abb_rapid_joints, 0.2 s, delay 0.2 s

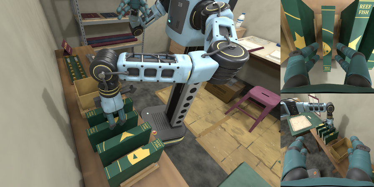R joints 42 18 -30 139 62 -84 98, 363 55 422, 27 86 -43, 95 -30 1, 112, tips 19 -66 131, 19 66 131, -19 66 131, -19 -66 131. L joints 65 65 -67 81 80 -89 -59, 505 428 164, -1 0 -100, -29 96 0, 42, tips 19 29 131, 19 -29 131, -19 -29 131, -19 29 131. Torso joints 779. Base. Camera 498 721 556, -21 -71 -68, -97 23 6
T_ROB_R: MoveAbsJ [41.6,17.5,-29.9,138.6,62.5,-83.5,97.6], vmax, fine, tool0;
T_ROB_R: g_MoveTo 111.7;
T_ROB_R: Set_thumb [18.6,-65.8,131.2];
T_ROB_R: Set_index [18.6,65.7,131.2];
T_ROB_R: Set_middle [-18.6,65.7,131.2];
T_ROB_R: Set_ring [-18.6,-65.7,131.2];
T_ROB_L: MoveAbsJ [65.0,64.8,-66.8,80.8,79.7,-88.8,-58.9], vmax, fine, tool0;
T_ROB_L: g_MoveTo 41.7;
T_ROB_L: Set_thumb [18.6,29.0,130.8];
T_ROB_L: Set_index [18.6,-28.9,131.4];
T_ROB_L: Set_middle [-18.6,-29.0,131.0];
T_ROB_L: Set_ring [-18.6,28.8,131.0];
Set_torso [779.3];
Set_base [0.0,0.0,0.0];

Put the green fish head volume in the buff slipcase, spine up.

T_ROB_L: MoveAbsJ [62.9,64.3,-67.3,80.1,79.1,-86.2,-59.0], vmax, fine, tool0;
T_ROB_L: g_MoveTo 41.6;
T_ROB_L: Set_thumb [18.6,29.5,130.8];
T_ROB_L: Set_index [18.6,-29.4,131.4];
T_ROB_L: Set_middle [-18.6,-29.4,130.5];
T_ROB_L: Set_ring [-18.6,29.1,131.0];
